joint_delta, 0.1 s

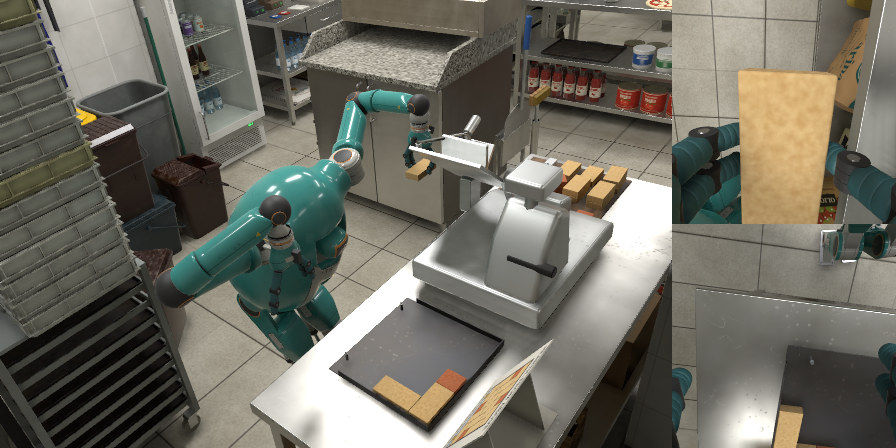R joints 134 117 -66 128 131 -115 -40, 271 -359 261, 0 0 -100, 0 100 0, 126, tips 0 -75 146, 12 74 147, -12 74 147. L joints 115 139 -72 131 -62 100 11, 251 444 175, 0 -1 -100, 98 -18 0, 49, tips 0 33 145, 12 -33 147, -12 -33 146. Torso joints 402. Base. Camera 1031 -1191 1190, -48 67 -56, 85 52 -12

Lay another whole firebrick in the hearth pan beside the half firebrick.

R500500500500500500501500i500500500 L500500501499501501500485t500475492i500521494m500521495 B495465499
